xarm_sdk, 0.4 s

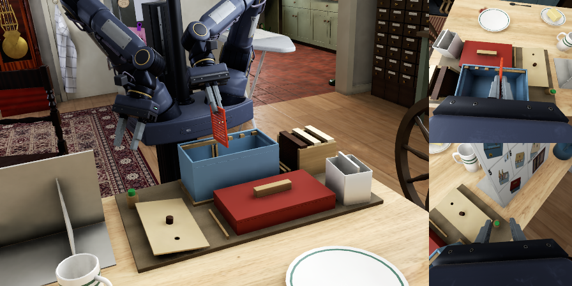R 492 -391 949, 26 -50 -83, -80 -59 10, 40. L 536 -142 1002, 64 -9 -77, -14 -99 0, 4. Camera 1518 -647 1364, -83 41 -39, 47 88 -7
right.set_servo_cartesian([492.5, -391.3, 949.0, 172.9, -33.4, -49.5])
right.set_gripper_position(310)
left.set_servo_cartesian([536.0, -141.8, 1001.9, -179.9, -40.0, -8.2])
left.set_gripper_position(28)

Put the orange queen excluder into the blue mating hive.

right.set_servo_cartesian([492.6, -391.3, 949.0, 172.9, -33.4, -49.5])
left.set_servo_cartesian([534.5, -142.3, 978.8, -179.9, -39.2, -8.2])
left.set_gripper_position(1)
